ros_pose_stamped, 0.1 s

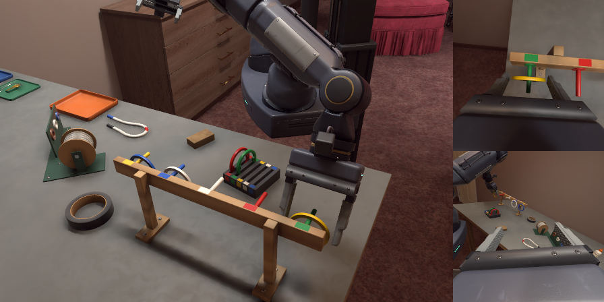R 430 -75 273, 12 99 -11, 93 -8 36, 110. L 168 717 116, 32 43 -85, 80 -60 0, 81. Camera 322 1131 580, -5 -81 -58, -99 10 -6
right_pose: {position: {x: 0.4296, y: -0.0751, z: 0.2727}, orientation: {x: -0.457, y: -0.588, z: -0.574, w: 0.341}}
right_gripper: {position: 0.1100}
left_pose: {position: {x: 0.1682, y: 0.7172, z: 0.1159}, orientation: {x: -0.859, y: -0.430, z: -0.249, w: 0.124}}
left_gripper: {position: 0.0807}

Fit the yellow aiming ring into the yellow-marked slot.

right_pose: {position: {x: 0.4296, y: -0.0751, z: 0.2727}, orientation: {x: -0.456, y: -0.588, z: -0.575, w: 0.341}}
left_pose: {position: {x: 0.1687, y: 0.7171, z: 0.1163}, orientation: {x: -0.859, y: -0.430, z: -0.249, w: 0.124}}
left_gripper: {position: 0.0617}
